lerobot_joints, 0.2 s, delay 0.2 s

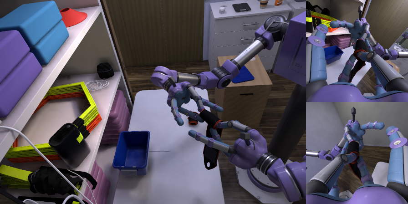R joints 54 9 67 133 -121 136, 713 -83 532, 0 99 -14, 44 -13 -89, 0, tips 0 -10 182, 116 0 177, 3 9 183, -129 0 171. L joints 54 0 69 122 -116 135, 713 -4 534, 0 -99 -14, -44 -13 89, 1, tips 0 10 181, 116 0 177, 4 -11 181, -116 0 177. Camera 1078 303 1140, -30 -66 -69, -83 54 -15
{"right_j1.pos": 54.2, "right_j2.pos": 9.3, "right_j3.pos": 67.3, "right_j4.pos": 132.9, "right_j5.pos": -120.5, "right_j6.pos": 136.4, "right_grip.pos": 0, "right_thumb_x.pos": 0.0, "right_thumb_y.pos": -10.0, "right_thumb_z.pos": 181.6, "right_index_x.pos": 115.9, "right_index_y.pos": 0.2, "right_index_z.pos": 176.9, "right_middle_x.pos": 2.8, "right_middle_y.pos": 9.2, "right_middle_z.pos": 183.4, "right_ring_x.pos": -129.2, "right_ring_y.pos": 0.1, "right_ring_z.pos": 171.0, "left_j1.pos": 53.8, "left_j2.pos": 0.3, "left_j3.pos": 69.2, "left_j4.pos": 121.7, "left_j5.pos": -115.7, "left_j6.pos": 135.1, "left_grip.pos": 1, "left_thumb_x.pos": 0.0, "left_thumb_y.pos": 9.5, "left_thumb_z.pos": 180.6, "left_index_x.pos": 115.8, "left_index_y.pos": -0.1, "left_index_z.pos": 177.4, "left_middle_x.pos": 4.3, "left_middle_y.pos": -11.3, "left_middle_z.pos": 180.9, "left_ring_x.pos": -115.6, "left_ring_y.pos": 0.0, "left_ring_z.pos": 177.1}

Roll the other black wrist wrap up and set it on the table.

{"right_j1.pos": 52.9, "right_j2.pos": 9.6, "right_j3.pos": 69.4, "right_j4.pos": 133.4, "right_j5.pos": -120.5, "right_j6.pos": 162.7, "right_grip.pos": 0, "right_thumb_x.pos": 0.0, "right_thumb_y.pos": 3.6, "right_thumb_z.pos": 174.2, "right_index_x.pos": 116.3, "right_index_y.pos": 0.1, "right_index_z.pos": 176.7, "right_middle_x.pos": 0.4, "right_middle_y.pos": -9.9, "right_middle_z.pos": 174.2, "right_ring_x.pos": -129.9, "right_ring_y.pos": 0.1, "right_ring_z.pos": 170.0, "left_j1.pos": 52.4, "left_j2.pos": 0.3, "left_j3.pos": 71.2, "left_j4.pos": 122.1, "left_j5.pos": -115.9, "left_j6.pos": 161.3, "left_grip.pos": 0, "left_thumb_x.pos": 0.0, "left_thumb_y.pos": -1.3, "left_thumb_z.pos": 175.0, "left_index_x.pos": 116.4, "left_index_y.pos": -0.2, "left_index_z.pos": 176.9, "left_middle_x.pos": 0.1, "left_middle_y.pos": 4.3, "left_middle_z.pos": 172.3, "left_ring_x.pos": -115.7, "left_ring_y.pos": -0.1, "left_ring_z.pos": 177.0}
